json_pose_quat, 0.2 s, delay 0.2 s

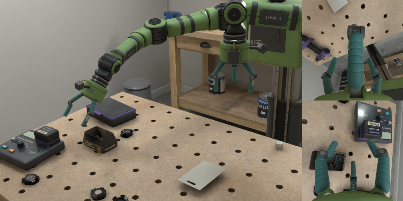R 753 -368 96, 66 -9 -74, 50 -68 54, 81. L 493 94 235, 0 0 -100, 0 -100 0, 102. Camera 1426 669 676, -65 -65 -40, -68 73 -7
{"right": {"position": [0.753, -0.368, 0.096], "rotation": [0.183, 0.862, 0.359, 0.309], "gripper": 0.081}, "left": {"position": [0.493, 0.094, 0.235], "rotation": [0.000, 1.000, 0.002, 0.000], "gripper": 0.102}}

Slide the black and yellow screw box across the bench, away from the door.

{"right": {"position": [0.756, -0.368, 0.047]}}
